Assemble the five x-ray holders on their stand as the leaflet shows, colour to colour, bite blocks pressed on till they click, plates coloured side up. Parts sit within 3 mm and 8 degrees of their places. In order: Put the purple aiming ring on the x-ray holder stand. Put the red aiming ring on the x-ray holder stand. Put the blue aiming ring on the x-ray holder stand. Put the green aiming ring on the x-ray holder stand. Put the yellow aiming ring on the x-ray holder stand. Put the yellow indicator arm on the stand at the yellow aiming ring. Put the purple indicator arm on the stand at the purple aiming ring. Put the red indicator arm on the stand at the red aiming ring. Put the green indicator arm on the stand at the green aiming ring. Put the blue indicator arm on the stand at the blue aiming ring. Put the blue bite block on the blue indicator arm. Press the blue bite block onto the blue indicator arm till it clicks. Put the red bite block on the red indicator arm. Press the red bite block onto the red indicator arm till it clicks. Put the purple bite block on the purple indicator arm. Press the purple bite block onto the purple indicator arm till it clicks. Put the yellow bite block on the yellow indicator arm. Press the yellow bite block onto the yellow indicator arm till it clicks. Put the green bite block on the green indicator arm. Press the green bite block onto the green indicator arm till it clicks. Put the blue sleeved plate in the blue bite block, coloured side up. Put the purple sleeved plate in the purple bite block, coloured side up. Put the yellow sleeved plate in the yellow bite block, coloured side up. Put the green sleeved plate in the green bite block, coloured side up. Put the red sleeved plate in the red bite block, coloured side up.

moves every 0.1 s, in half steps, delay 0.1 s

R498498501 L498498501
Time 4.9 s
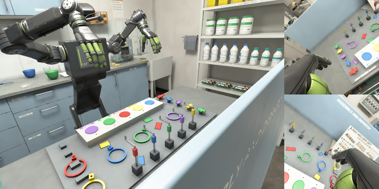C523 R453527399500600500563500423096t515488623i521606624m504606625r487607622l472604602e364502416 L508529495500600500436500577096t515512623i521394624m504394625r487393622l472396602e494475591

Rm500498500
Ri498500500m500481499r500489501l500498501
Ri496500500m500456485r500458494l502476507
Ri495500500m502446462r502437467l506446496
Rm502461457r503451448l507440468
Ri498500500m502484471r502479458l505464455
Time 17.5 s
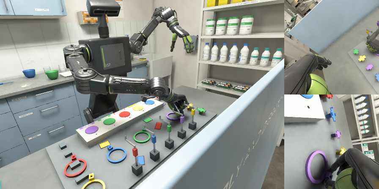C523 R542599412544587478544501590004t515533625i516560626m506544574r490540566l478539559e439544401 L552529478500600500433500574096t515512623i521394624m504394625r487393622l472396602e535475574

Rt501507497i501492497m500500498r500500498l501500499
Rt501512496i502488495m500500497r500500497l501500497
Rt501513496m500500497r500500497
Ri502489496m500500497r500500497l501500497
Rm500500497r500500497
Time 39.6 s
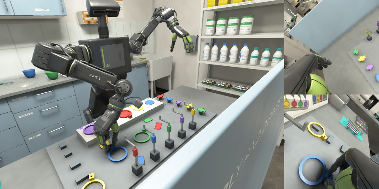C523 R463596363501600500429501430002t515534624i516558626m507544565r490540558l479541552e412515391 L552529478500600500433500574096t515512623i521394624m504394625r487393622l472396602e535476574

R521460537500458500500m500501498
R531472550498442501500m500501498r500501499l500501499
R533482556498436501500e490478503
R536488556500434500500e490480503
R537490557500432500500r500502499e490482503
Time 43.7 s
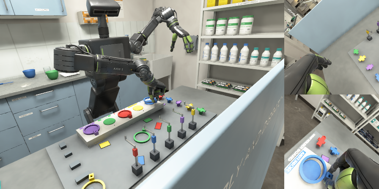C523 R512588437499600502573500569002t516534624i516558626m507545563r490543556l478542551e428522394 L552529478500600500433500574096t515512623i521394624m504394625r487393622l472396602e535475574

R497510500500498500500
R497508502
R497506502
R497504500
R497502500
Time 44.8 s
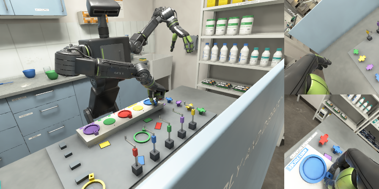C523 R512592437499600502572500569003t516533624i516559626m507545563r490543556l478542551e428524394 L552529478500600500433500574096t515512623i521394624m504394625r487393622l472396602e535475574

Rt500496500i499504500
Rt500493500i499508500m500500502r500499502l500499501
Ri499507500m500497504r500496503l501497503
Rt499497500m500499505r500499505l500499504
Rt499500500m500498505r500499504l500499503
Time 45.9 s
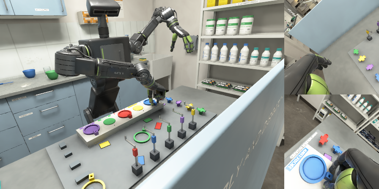C523 R512592437499600502572500569013t515527624i515567626m506543574r490540565l479539560e428524394 L552529478500600500433500574096t515512623i521394624m504394625r487393622l472396602e535475574

hold
R497486500t500497500i500503500
R496462498e494476499
R490452477499494498500t500497500e488480497
R478458442499482498500e470502490
R466476410502472499500e463520488
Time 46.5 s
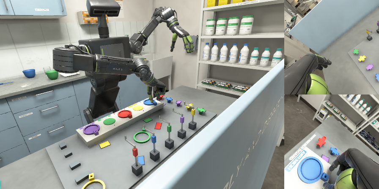C523 R511585434499600501570500572018t515524624i515570626m506544574r490540566l479539560e424521393 L552529478500600500433500574096t515512623i521394624m504394625r487393622l472396602e535476574

R461492394502466499500
R460506389502466499500
R460510389500464497500
R461512394500466497500e507520502
R463514403500468500500e521512507
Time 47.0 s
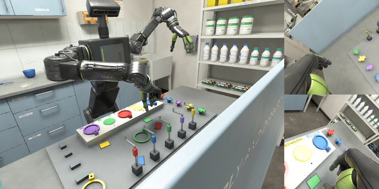C523 R501584405501600503544497590018t515523624i515570626m506544574r490540566l479539560e420529391 L552529478500600500433500574096t515512623i521394624m504394625r487393622l472396602e535476574

R470516422500474500500e532512508
R479518443500480500500
R487512467497488500500
R493508488
hold
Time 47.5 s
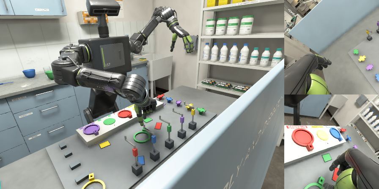C523 R495588389502600504527496596018t515523624i515570626m506544574r490540566l479539560e425531393 L552529478500600500433500574096t515512623i521394624m504394625r487393622l472396602e535475574

R498496501500500500500
hold
R498498501
hold
hold
R498500501
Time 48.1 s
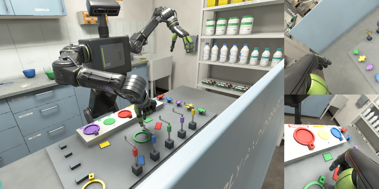C523 R495588389501600504527496596018t515523624i515570626m506544574r490540566l479539560e425531393 L552529478500600500433500574096t515512623i521394624m504394625r487393622l472396602e535475574

hold
hold
hold
R501516502498500501500
R502532503500498503500
R502538503500498503500
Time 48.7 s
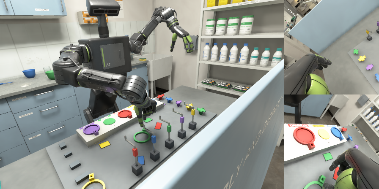C523 R496591389501600503527497596018t515523624i515570626m506544574r490540566l479539560e427533394 L552529478500600500433500574096t515512623i521394624m504394625r487393622l472396602e535475574

R500532503
R498522501
R497514502
R497506502
hold
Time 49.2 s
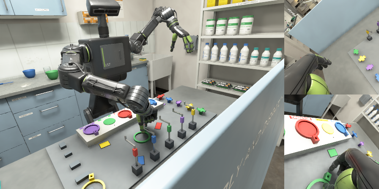C523 R496598389500600503526497596018t515523624i515570626m506544574r490540566l479539560e428537395 L552529478500600500433500574096t515512623i521394624m504394625r487393622l472396602e535475574

hold
Rt500506500i500493500
hold
Rt500506500i500493500
Rt500505500i501493500
Rt500504500i501493500
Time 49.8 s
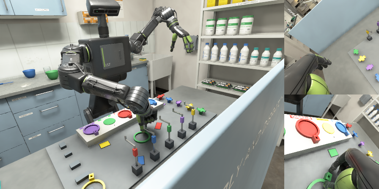C523 R496598389500600503526497596008t515529625i515562626m506544574r490540566l479539560e428537395 L552529478500600500433500574096t515512623i521394624m504394625r487393622l472396602e535475574

Rt500502500i500496500
Rt500505498i500493497
Rt501510497i502489496m500500497r500501498l500500498
Rt501514496i502486495r500500497
Rt501514496m500500497r500500497l501500497
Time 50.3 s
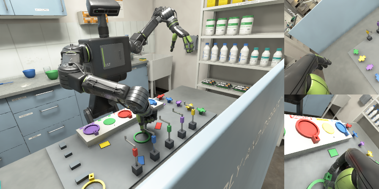C523 R496598389500600503526497596006t515530624i516559626m506544573r490540564l479539559e428537395 L552529478500600500433500574096t515512623i521394624m504394625r487393622l472396602e535475574

Rt501514496m500500497r500500497
Rm500500497r500500497l501501497
Rm500500497r500500497
R497494500
R496474501500504500500m500500497r500501497l500500498
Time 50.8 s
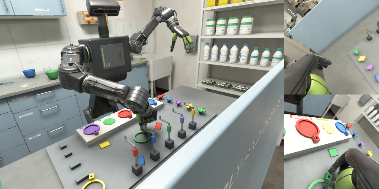C523 R496598389500600503526497596005t515531624i516559626m506544568r491540560l479540555e428536395 L552529478500600500433500574096t515512623i521394624m504394625r487393622l472396602e535475574

R491454502500512500500e477472487
R478452502500536500500
R464462505500560500500m500500497r499501498l500501498
R456472506500572497500
R454482505500578497500e377478491
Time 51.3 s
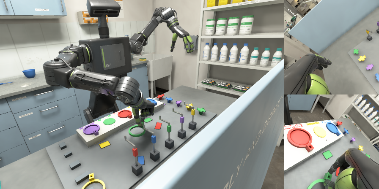C523 R491589389500600502555498583006t515531624i516559626m506544564r490541557l479541552e407530390 L552529478500600500433500574096t515512623i521394624m504394625r487393622l472396602e535476574

R454488505502580499500m500501499r500502499l500501499e384472501
R456490506502580499500e399470510
R459494506502576499500
R461492508502572499500
R461494508500570500500
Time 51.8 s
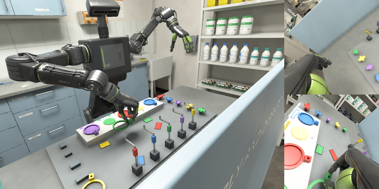C523 R479587390503600501597497526006t515531624i516559626m507545563r490543555l478542551e381523392 L552529478500600500433500574096t515512623i521394624m504394625r487393622l472396602e535476574

R465494507500566500500
R466494509502566499500e458506515
R463496508500570500500e461528512
R461496505500574500500
R463494501499572498500
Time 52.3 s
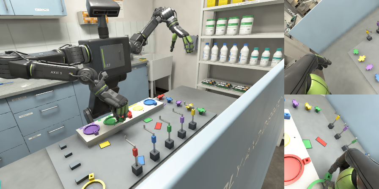C523 R470586392503600499593497463006t515531624i516559626m507545563r490543555l478542551e370525396 L552529478500600500433500574096t515512623i521394624m504394625r487393622l472396602e535476574

R467498503499564498500
R475504504500550500500
R484506502498534501500
hold
R497500502501504502500
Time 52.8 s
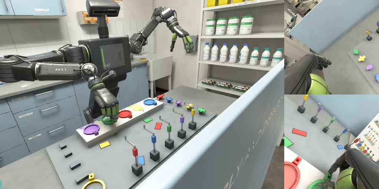C523 R463586392503600497567496426006t515531624i516559626m507545563r490543555l478542551e370527395 L552529478500600500433500574096t515512623i521394624m504394625r487393622l472396602e535476574

hold
R498498501
R498500501
R500508503501500502500
R498514504
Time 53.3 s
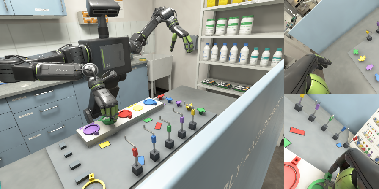C523 R463587392502600498566497425006t515531624i516559626m507545563r490543555l478542551e371527395 L552529478500600500433500574096t515512623i521394624m504394625r487393622l472396602e535476574

R498514504
R500510503502500499500
R500508503
R498506501
hold
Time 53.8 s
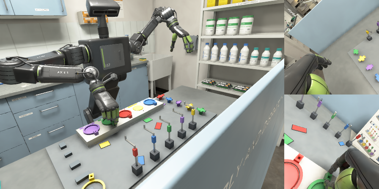C523 R463591393502600499566498425006t515531624i516559626m507545563r490543555l478542551e371528395 L552529478500600500433500574096t515512623i521394624m504394625r487393622l472396602e535476574

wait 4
R500496503
hold
hold
R498498501t502512497i502488496
Rt501506499i501495499
Rt500499500i500501500
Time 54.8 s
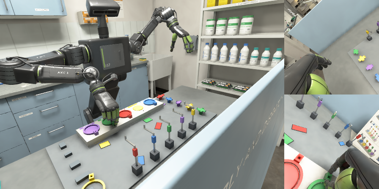C523 R463591393502600499566498425006t515531625i516559626m507545563r490543555l478542551e371528395 L552529478500600500433500574096t515512623i521394624m504394625r487393622l472396602e535476574

Rt500497500i500502500
Rt500496500i499504500
Rt500492499i499510499m500500502r500499502l500499501
Rt500495500i499508499m500499506r500498506l500498505
Rt500499500m500499504r500499504l500499504
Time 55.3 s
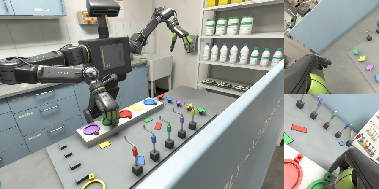C523 R463591393502600499566498425018t515523624i515568625m507545566r490542558l478540552e371528395 L552529478500600500433500574096t515512623i521394624m504394625r487393622l472396602e535476574

Ri500501500m500499506r500497504l500500504
Rm500501504r500498504l501499504
hold
Ri500499500m500500502l501499503
Rr500500502
Rt500502500i500498500m499499503r500501502
